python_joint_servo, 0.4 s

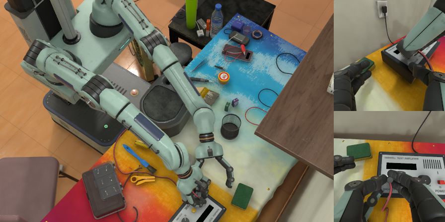R joints -3 65 -19 42 -18 53 78, 912 -305 781, 45 -4 -89, -10 -100 0, 2, tips 0 -16 174, 15 4 176, -15 13 177. L joints -25 90 -25 31 69 29 2, 920 -225 760, 60 -63 -48, -72 -70 1, 100, tips 0 62 177, 15 -60 178, -15 -60 178. Torso joints 365. Camera 1104 -687 2341, -30 35 -89, 82 58 -4
right.servo_j([-0.048, 1.136, -0.323, 0.739, -0.318, 0.921, 1.362])
right.gripper.move(0.002)
right.move_thumb(0.000, -0.016, 0.174)
right.move_index(0.015, 0.004, 0.176)
right.move_middle(-0.015, 0.013, 0.177)
left.servo_j([-0.431, 1.563, -0.437, 0.548, 1.210, 0.504, 0.036])
left.gripper.move(0.100)
left.move_thumb(0.000, 0.062, 0.177)
left.move_index(0.015, -0.060, 0.178)
left.move_middle(-0.015, -0.060, 0.178)
torso.move(0.365)

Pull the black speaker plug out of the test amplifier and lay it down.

right.servo_j([-0.056, 1.119, -0.326, 0.740, -0.320, 0.938, 1.357])
right.gripper.move(0.000)
right.move_thumb(0.000, 0.005, 0.163)
right.move_index(0.015, -0.011, 0.169)
right.move_middle(-0.015, -0.011, 0.166)
left.servo_j([-0.434, 1.561, -0.434, 0.557, 1.214, 0.492, 0.027])
left.move_thumb(0.000, 0.062, 0.176)
left.move_index(0.015, -0.061, 0.178)
left.move_middle(-0.015, -0.061, 0.178)
